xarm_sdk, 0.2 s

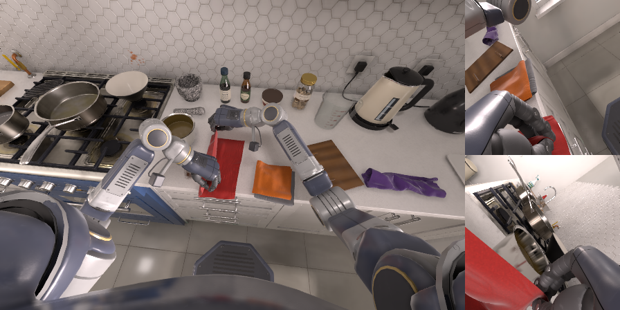R 544 112 537, 30 43 -85, -1 90 45, 0, tips 15 45 122, 24 53 125, 7 54 125, -10 43 56, -22 42 51. L 316 110 516, -10 3 -99, -1 100 3, 0, tips 18 -48 121, 24 -56 126, 6 -50 123, -10 -43 56, -22 -42 51. Base. Head 6 57. Camera 103 8 1050, 54 5 -84, 10 -100 0
right.set_servo_cartesian([544.0, 111.8, 537.3, 152.4, 15.9, 172.7])
right.set_gripper_position(0)
right.move_thumb(14.8, 44.8, 122.2)
right.move_index(23.6, 53.0, 124.6)
right.move_middle(7.2, 53.8, 124.8)
right.move_ring(-9.8, 43.0, 55.6)
right.move_little(-21.9, 41.8, 51.1)
left.set_servo_cartesian([316.2, 109.8, 516.5, 178.1, -5.7, -179.3])
left.set_gripper_position(0)
left.move_thumb(18.3, -48.3, 121.0)
left.move_index(23.9, -56.3, 125.7)
left.move_middle(5.6, -49.8, 123.2)
left.move_ring(-10.1, -43.3, 55.8)
left.move_little(-21.9, -41.8, 50.9)
base.move(0.0, 0.0, 0.0)
head.move(5.6, 57.3)

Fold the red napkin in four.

right.set_servo_cartesian([545.5, 98.8, 527.0, 149.8, 14.7, 173.0])
right.move_thumb(17.7, 59.6, 115.4)
right.move_index(21.5, 45.2, 121.4)
right.move_middle(5.5, 45.8, 120.2)
right.move_ring(-10.2, 42.6, 55.8)
right.move_little(-21.5, 41.9, 51.2)
left.set_servo_cartesian([316.5, 96.9, 509.0, 175.1, -4.6, -178.6])
left.move_thumb(17.3, -59.2, 115.9)
left.move_index(21.4, -44.8, 121.1)
left.move_middle(5.4, -45.4, 120.7)
left.move_ring(-10.2, -43.5, 55.6)
left.move_little(-21.2, -40.9, 51.6)
base.move(-0.1, 0.0, 0.0)
